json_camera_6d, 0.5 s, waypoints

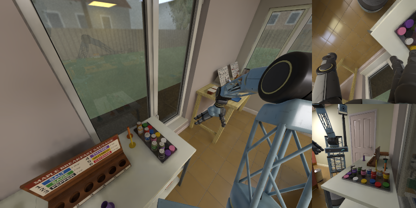R 446 157 838, 0 82 57, -99 -10 14, 152, tips 0 -93 176, 30 123 158, 0 90 178, -30 121 161. Base. Camera 928, 0 -82 -57
{"arm": {"position": [0.446, 0.157, 0.838], "rotation": [-0.171, 0.564, -0.808, -0.985, -0.097, 0.141], "gripper": 0.152, "thumb": [0.000, -0.093, 0.176], "index": [0.030, 0.123, 0.158], "middle": [0.000, 0.090, 0.178], "ring": [-0.030, 0.121, 0.161]}, "base": [0.000, 0.000, 0.000]}

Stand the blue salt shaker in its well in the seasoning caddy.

{"arm": {"position": [0.403, 0.163, 0.849], "rotation": [-0.119, 0.584, -0.803, -0.993, -0.070, 0.096], "gripper": 0.137, "thumb": [0.000, -0.080, 0.176], "index": [0.030, 0.125, 0.157], "middle": [0.000, 0.078, 0.178], "ring": [-0.030, 0.125, 0.156]}, "base": [0.000, 0.000, 0.000]}
